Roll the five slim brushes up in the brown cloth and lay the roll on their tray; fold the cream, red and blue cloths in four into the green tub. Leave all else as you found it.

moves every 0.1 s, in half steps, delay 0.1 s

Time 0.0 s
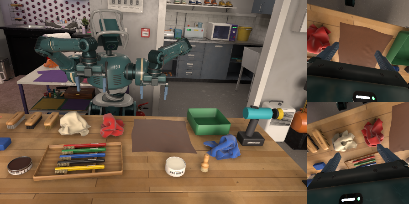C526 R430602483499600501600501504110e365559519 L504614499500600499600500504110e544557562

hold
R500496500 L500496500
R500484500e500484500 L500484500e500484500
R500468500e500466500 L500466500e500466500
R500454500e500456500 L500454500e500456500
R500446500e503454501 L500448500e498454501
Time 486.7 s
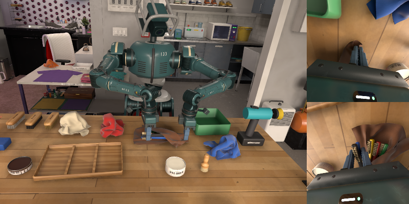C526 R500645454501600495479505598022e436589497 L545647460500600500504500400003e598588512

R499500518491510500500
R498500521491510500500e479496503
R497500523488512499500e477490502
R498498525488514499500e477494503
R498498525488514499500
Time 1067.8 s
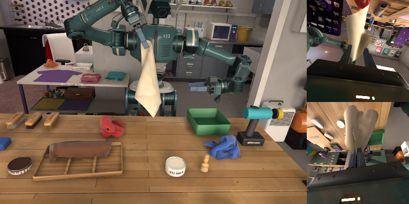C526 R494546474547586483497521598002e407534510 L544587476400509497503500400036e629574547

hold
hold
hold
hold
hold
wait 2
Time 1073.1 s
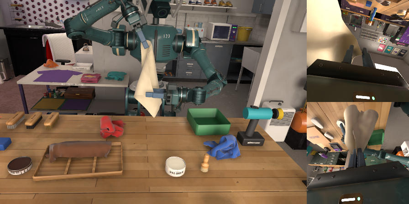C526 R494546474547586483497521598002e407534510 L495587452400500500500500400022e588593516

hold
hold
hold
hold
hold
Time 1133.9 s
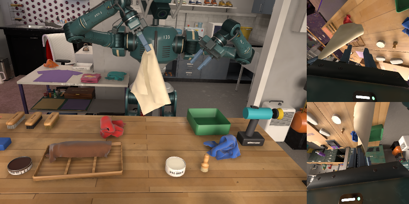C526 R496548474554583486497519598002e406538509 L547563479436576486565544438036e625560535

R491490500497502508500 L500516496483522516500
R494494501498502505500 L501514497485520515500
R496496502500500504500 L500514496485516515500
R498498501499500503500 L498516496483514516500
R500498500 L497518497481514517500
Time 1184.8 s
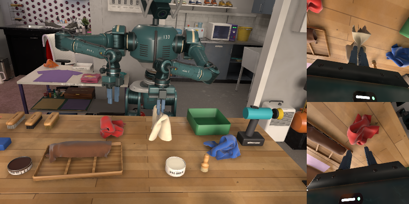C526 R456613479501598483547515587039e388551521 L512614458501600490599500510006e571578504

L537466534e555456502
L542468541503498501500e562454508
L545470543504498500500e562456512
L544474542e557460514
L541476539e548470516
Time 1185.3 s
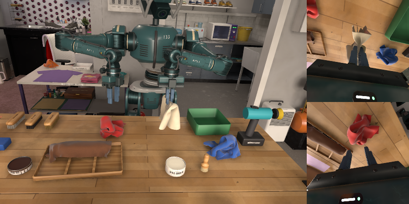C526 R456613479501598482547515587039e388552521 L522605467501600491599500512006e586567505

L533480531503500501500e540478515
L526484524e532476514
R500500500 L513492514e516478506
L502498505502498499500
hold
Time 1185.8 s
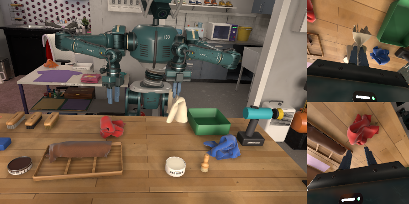C526 R456613479501598482547515587039e388552521 L529601475501600492599500512006e596560509

hold
hold
hold
hold
hold
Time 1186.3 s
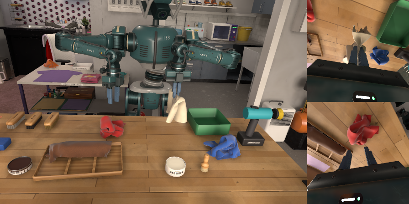C526 R456613479501598482547515587039e388552522 L529601475501600493599500513006e596560509

hold
hold
hold
hold
hold
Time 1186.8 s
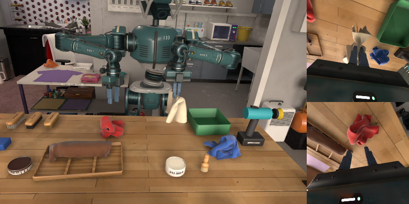C526 R456613479501598482547515587039e388552522 L529601475501600493599500513006e596560509

hold
hold
hold
hold
hold
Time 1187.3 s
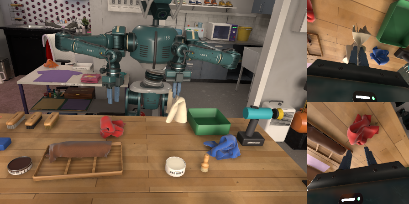C526 R456613479501598482547515587039e388552522 L529601475501600493599500513006e596560509

Re501490497 L508504514501500502500e514494507
L517510528504500505500
L524516540504500505500
L527518547505500507500
L528518549505500507500
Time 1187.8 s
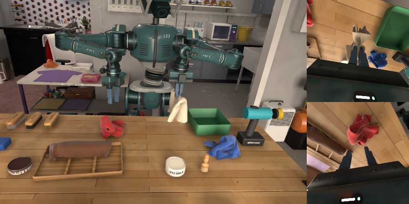C526 R456614479501598483547515587039e388551521 L533603482498600495599502512006e601561512

L532520549505500507500
L535522544504500509500
L538522536504500509500
L543522527502502510500
L546524521500500511500
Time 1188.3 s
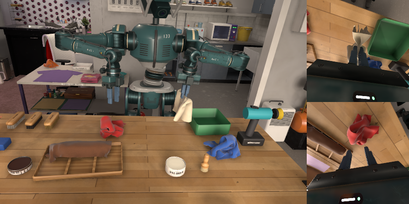C526 R456613479501598482547515587039e388551521 L543609493491600499599509512006e614565523

L554526518499500513500
L559526516498500516500
L558528514498500516500
L555528511498500516500
L550530509497500519500
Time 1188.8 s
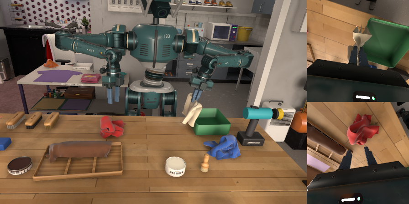C526 R456613479501598482547515587039e388551521 L558617498477597498597523512006e629567543

L546530506497500519500
L546532506498500521500
L544532505498498521500
L541532504498498521500
L538530503497500519500
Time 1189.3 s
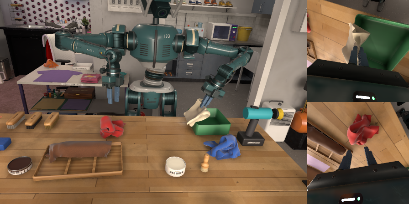C526 R456613479501598482547515587039e388551521 L571625499459591495590541511006e635564562

L537530504498500516500
L535530504497500514500
L534530503499500512500
L532526503499500512500
L527522501498500510500
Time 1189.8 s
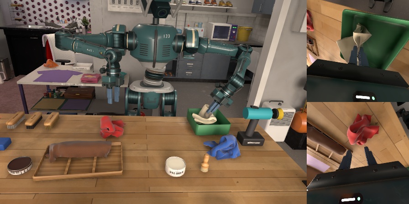C526 R456613479501598482547515587039e388551521 L580633500447584494584554510006e637562569

L521518502499500507490
L510510502
L503504501
hold
hold
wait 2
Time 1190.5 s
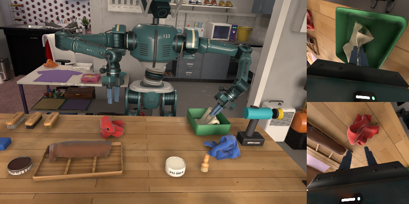C526 R456613479501598482547515587039e388551521 L584637501443582493581557510005e637562570

L502500499
L504504500
L507506501
L510508502501500497500
L510508502
L509506500
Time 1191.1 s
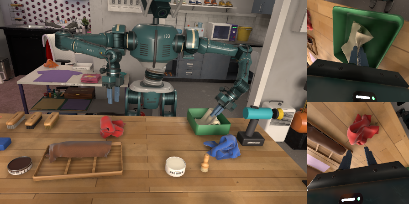C526 R456613479501598482547515587039e388551521 L586638501444583493582556510005e637562570

L509506500499500498500
L509508500501500497500
L510508502501500497500
L509508500
L509508500499500498500
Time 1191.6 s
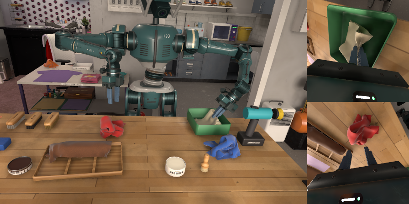C526 R456613479501598482547515587039e388551521 L588640501446584494583554510005e637562570

L507508501500500496500
L507510501502500495500
L507510501501500493500
L507510501499500494500
L507510501500500491500
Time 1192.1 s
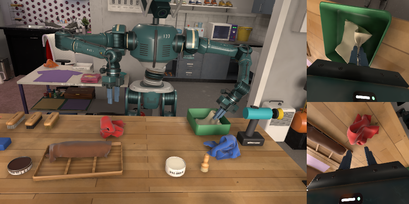C526 R456613479501598482547515587039e388551521 L591643501450587494586550510005e637563570

L507512501500500491500
L505512502500500491500
L505510502500500491500
L503506501501500493500
hold
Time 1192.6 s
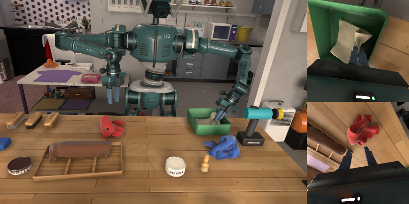C526 R456613479501598482547515587039e388551521 L592645502457590495589544510005e637563569

hold
L500500500500500500510
L500500500500500500503
L502498499500500500505
L503496501501500497500
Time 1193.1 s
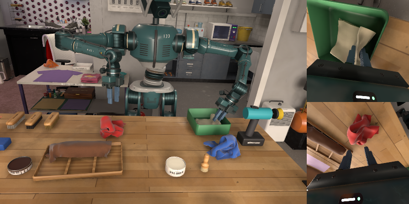C526 R456613479501598482547515587039e388551521 L592646502458591495590542511012e637563569

L503494501
L504492500499500498500
L506486499499500498500
L511480500501500497500
L512476501501500497503
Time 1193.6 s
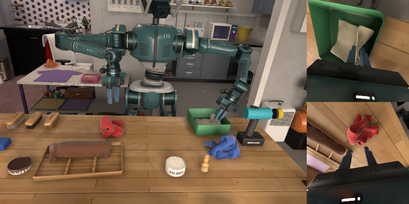C526 R456613479501598482547515587039e388551521 L594643502460592495591540511014e637562570

L510472502500500496500
L507470501500500496503
L502464499501500493500
L493460499501500488503
L486456497503500481500
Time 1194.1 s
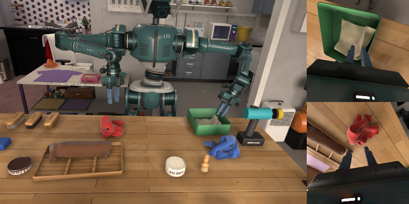C526 R456613479501598482547515587039e388551521 L595635502464593496593536511020e637560572

L482450495503500477504
L478450494502500475500
L478454494503500477503
L482462493505500481500
L485470496502500484500e494502467
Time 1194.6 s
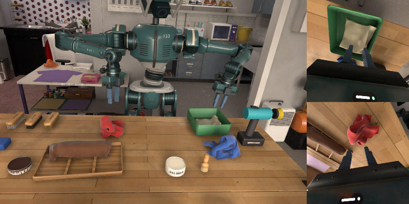C526 R456613479501598482547515587039e388551521 L590621501486599498598514512030e637561567

L492484497500500491500
L498494501
hold
hold
R500504504501492502503
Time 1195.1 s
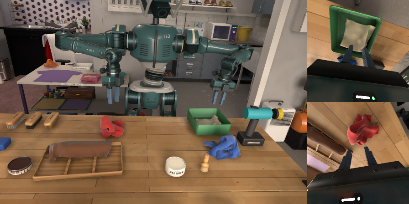C526 R456613479501598482547515587039e388551521 L588618501491600499599509512030e636561563

R500508509502484504500
R499510512504478505500
R499512513504474505500
R500514515504470505500
R500514515504468505500
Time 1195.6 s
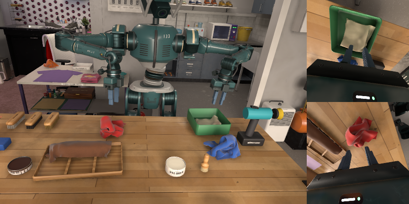C526 R456616482501599485529514595042e388552522 L588618500491600499599509512030e636561563

R501514517506468504500
R499516518506466504500
R499518518504464505500
R501518517504466505503
R501518517506468504500
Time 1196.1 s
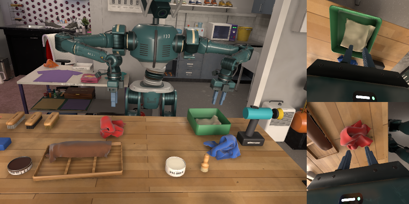C526 R456620487500599490497510599042e388553522 L588618501491600499599509512030e636561563

R502518514506468504500e503500497
R502522514505468502500e503502497
R500524515505466502500e500504500
R501528517505466502500
R503530516505466502500
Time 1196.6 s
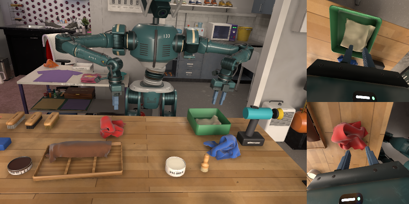C526 R456626491500600495466505594045e388554521 L588618501491600499599509512030e636561563

R502530514504466500500
R501528513504470500500
R501524513504476500500
R500518511503480501500
hold
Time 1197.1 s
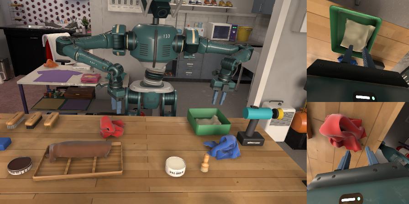C526 R457634495500600499441501581045e389558521 L588618500491600499599509512030e636561563

R501502502
R500500500500500500500
hold
R500502500
R500514500
R502528499
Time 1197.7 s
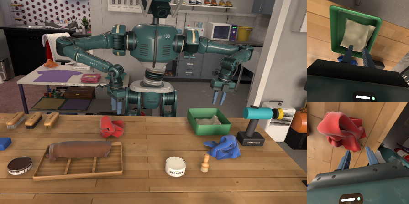C526 R457635495500600499438500579045e389558520 L588618501491600499599509512030e636561563

R502538499
R502544499
R502548499
R504546498e513516490
R502538499
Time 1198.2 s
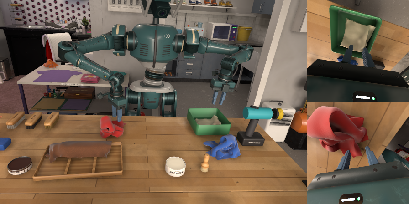C526 R458646495500600500439500579045e391563519 L588618501491600499599509512030e636561563

R502530499
R500518500
hold
hold
hold
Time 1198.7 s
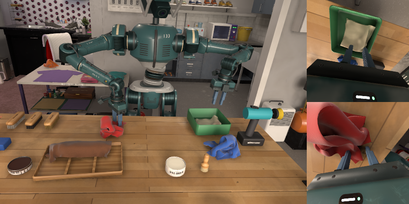C526 R458652495500600500439500579045e393566518 L588618501491600499599509512030e636561563

hold
R500500500500500500460
R500500500500500500460
R500500500500500500460
R500500500500500500465
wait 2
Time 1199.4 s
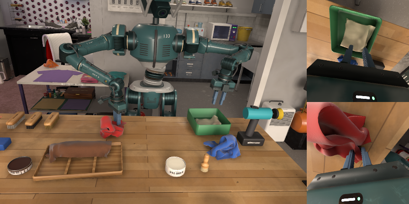C526 R458652495500600500439500579017e393566518 L588618501491600499599509512030e636561563

hold
hold
hold
hold
R502486499 L497496497499504503500
R503470497500502500500 L492490492500508504500
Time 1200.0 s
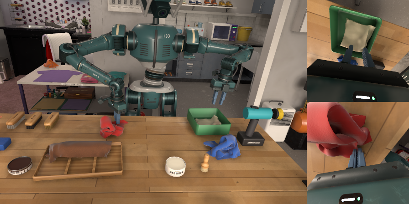C526 R458652495500600499439500579003e393566518 L588618501491600499599509512030e636561563

R502458495498504501500 L490486491499510507500
R502452495497506499500 L489484490499512507500
R503446497497506499500 L488482488497514508500
R502442495496506500500 L485480487498514510503
R504440494498506501500 L484480488498516510500
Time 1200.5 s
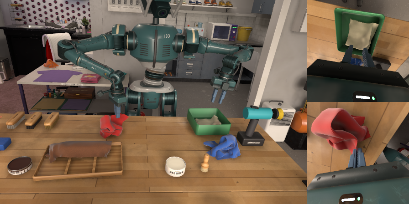C526 R459640494500600498442502581003e391561519 L586614498485599499599515502030e636561561

R504440494498506501500 L485480487498516510500
R503442492497506499500e496470502 L485480487497516512500
R503446492497506499500e499470503 L484482488497516512500
R506448493497508499500 L484482488497518512500
R508450492497508499500 L483482486495518513500
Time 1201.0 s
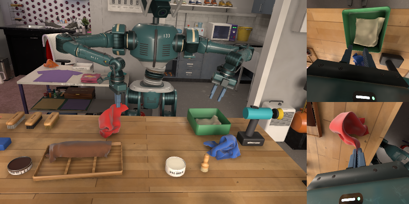C526 R459624492500600495446505584003e390553520 L581609494474597499596525487033e635561559

R509450492498508501500 L483482486491520515500
R513452490498508501500 L481482487489522516500
R515450489497508499500 L480482485488522518500
R515450489497508499500 L480482485489522520500
R517450488497508499500 L480482485487524521500
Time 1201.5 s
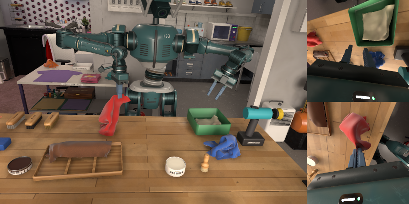C526 R462612490500600493452506588003e391548519 L577604491462593498588535468033e634562557

R519452487497508499500 L480482485485524520500
R520452487496508500500e518470490 L478484485483524521500
R520452487497510499500 L478484484484524522500
R521452489497510499500 L478484484484524522500
R521454489497510499500 L476484484484522522500
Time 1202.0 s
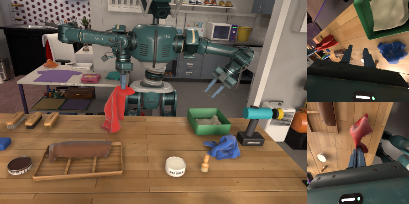C526 R467597486500599490460510591003e396541516 L571599486442582497567545442033e634564555

R520454487497508499500 L475486487483520521500
R521454489497508499500 L475488487481520521500
R521454489495510498500 L475488487483518521500
R521454489497510497500 L475490489482516519500
R521454489497510499500 L475490489482514519500e498502495
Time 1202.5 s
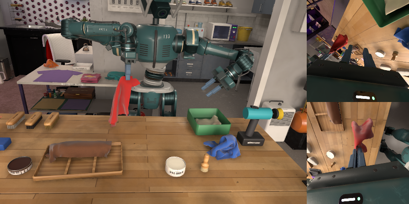C526 R473584483500599487468513594003e401535513 L564595482427568498545545423033e633567553

R523454488496510500500 L474492490480512520500e496508495
R523452488495510498500 L471492489478512520500e496514495
R526450489497510497500 L467494490477512523503
R527450488497512497500 L467492488476510524500
R527448488495512498500e530466498 L467494488474510525500
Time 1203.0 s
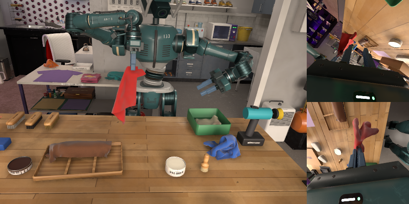C526 R480571480500599483478516596003e408528511 L556593479415552496526535410036e631570551

R527450488495512498500e530466500 L467494490474510525500
R527452488495512498500e530470500 L468494492473510523500
R526456489495510498500 L468494492475508522500
R525458491495510498500 L470494491477508521500
R523462492497510497500 L473494492478508520500
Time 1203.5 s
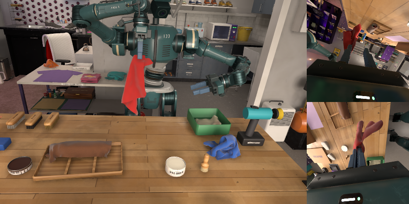C526 R487557476500598479489521597003e417520511 L547591477405531494511516402036e629577549

R520466491497508497500 L475496493481506517500
R516472493497506497500 L480496494484506514500
R513478494497506499500 L485496496488504512500
R507488497 L490498498494502507500
hold
